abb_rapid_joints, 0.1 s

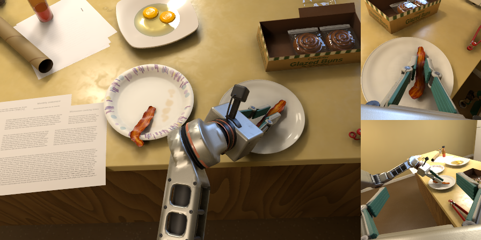R joints 33 31 -33 142 -132 60 -14, 404 22 272, 27 96 -11, 96 -28 0, 144. L joints 15 49 -5 99 -113 74 -63, 609 357 39, 54 -64 -55, -77 -64 0, 18. Torso joints 322. Camera 218 521 716, 49 4 -87, -1 -100 -6
T_ROB_R: MoveAbsJ [32.7,30.8,-32.5,141.8,-131.6,59.6,-13.8], vmax, fine, tool0;
T_ROB_R: g_MoveTo 143.9;
T_ROB_L: MoveAbsJ [15.1,49.1,-5.1,99.4,-112.6,73.8,-63.4], vmax, fine, tool0;
T_ROB_L: g_MoveTo 17.9;
Set_torso [322.3];

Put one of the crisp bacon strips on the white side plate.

T_ROB_L: MoveAbsJ [14.2,48.7,-5.2,98.9,-112.5,73.0,-64.1], vmax, fine, tool0;
T_ROB_L: g_MoveTo 25.9;
